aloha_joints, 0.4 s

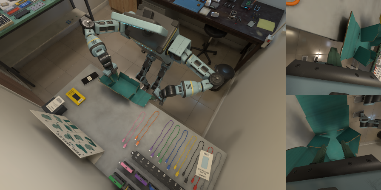R joints 139 31 -102 104 -71 69 -23, 490 -62 924, 0 26 -96, -100 -4 -1, 49. L joints 97 85 -78 132 -90 42 -128, 428 260 848, 34 -56 -75, 4 -79 61, 0. Torso joints 341. Base. Camera 840 504 1883, -34 -27 -90, -61 79 -1
[1.691, 1.481, -1.367, 2.304, -1.564, 0.732, -2.241, 0.00, 2.418, 0.539, -1.787, 1.823, -1.248, 1.198, -0.395, 0.44, 0.341, 0.000, 0.000, 0.000]

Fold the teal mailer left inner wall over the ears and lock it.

[1.947, 1.401, -1.326, 2.364, -1.488, 0.928, -2.037, 0.00, 2.408, 0.535, -1.798, 1.819, -1.254, 1.199, -0.397, 0.46, 0.340, 0.000, 0.000, 0.000]
